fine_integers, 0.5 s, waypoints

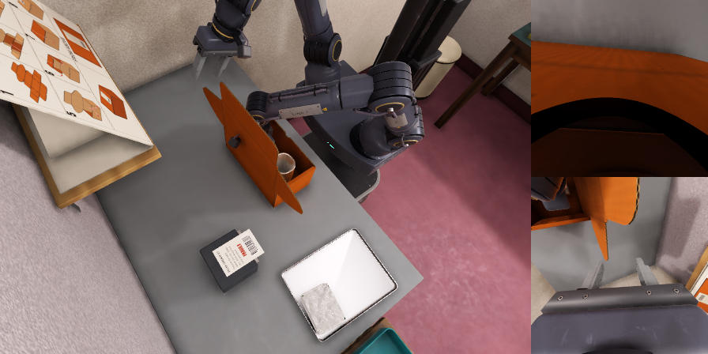R 542 -156 1090, 42 -13 -90, 91 1 42, 58. L 475 -14 827, -1 0 -100, 1 -100 0, 46. Base. Camera 779 392 1685, -29 -33 -90, -82 57 5
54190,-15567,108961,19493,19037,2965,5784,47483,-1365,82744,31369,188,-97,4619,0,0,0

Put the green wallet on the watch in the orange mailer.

54198,-15573,108942,19488,19034,2955,5784,47446,-1319,85827,31385,171,-22,5789,-2,1,-2
